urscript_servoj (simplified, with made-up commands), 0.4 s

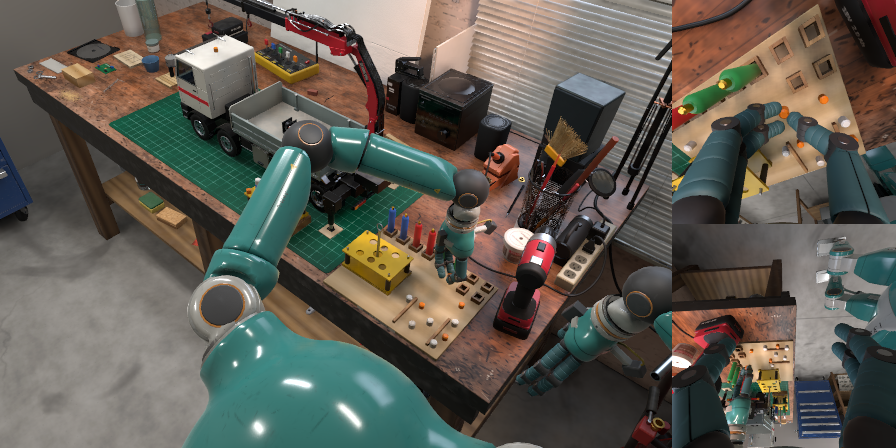R joints 117 100 -61 134 124 -78 -108, 361 -192 989, 4 33 -94, -99 12 0, 110, tips 0 -64 146, 12 63 147, -12 63 147. L joints 135 47 -100 91 -69 75 -62, 526 48 880, 0 1 -100, -63 -78 -1, 3, tips 0 12 146, 12 -11 147, -12 -6 146. Torso joints 367. Base. Camera -227 -184 1735, 60 41 -69, 57 -82 0
right: servoj([2.0440, 1.7417, -1.0659, 2.3378, 2.1634, -1.3648, -1.8912])
right: rq_move(33)
right: set_thumb([0.000, -0.064, 0.146])
right: set_index([0.012, 0.063, 0.147])
right: set_middle([-0.012, 0.063, 0.147])
left: servoj([2.3560, 0.8219, -1.7432, 1.5960, -1.2070, 1.3164, -1.0786])
left: rq_move(249)
left: set_thumb([0.000, 0.012, 0.146])
left: set_index([0.012, -0.011, 0.147])
left: set_middle([-0.012, -0.006, 0.146])
set_torso([0.367])
set_base([0.000, 0.000, 0.0000])

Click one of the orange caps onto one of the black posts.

right: servoj([2.0429, 1.7420, -1.0667, 2.3377, 2.1626, -1.3641, -1.8922])
left: servoj([2.4328, 1.0106, -1.7407, 1.7244, -1.1919, 1.3857, -1.1202])
left: rq_move(255)
left: set_thumb([0.000, 0.009, 0.145])
left: set_index([0.012, -0.006, 0.146])
left: set_middle([-0.012, -0.007, 0.146])
set_base([0.000, 0.000, -0.0001])
